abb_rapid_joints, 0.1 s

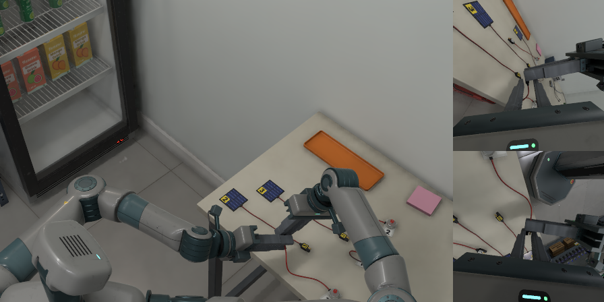R joints 31 110 -24 117 131 -78 -1, 379 -474 90, 8 41 -91, -29 88 37, 16. L joints 80 -23 -86 103 -155 62 139, 355 -477 77, 29 -87 -39, -14 -44 89, 26. Torso joints 525. Camera -532 -294 1451, 66 -2 -75, 1 -100 3
T_ROB_R: MoveAbsJ [30.9,110.3,-24.4,116.8,131.0,-78.0,-1.1], vmax, fine, tool0;
T_ROB_R: g_MoveTo 15.9;
T_ROB_L: MoveAbsJ [80.4,-23.2,-86.1,103.5,-154.8,62.0,138.9], vmax, fine, tool0;
T_ROB_L: g_MoveTo 25.9;
Set_torso [524.5];

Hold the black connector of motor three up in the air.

T_ROB_R: g_MoveTo 0.0;
T_ROB_L: MoveAbsJ [80.3,-23.2,-86.2,103.4,-154.9,61.9,138.9], vmax, fine, tool0;
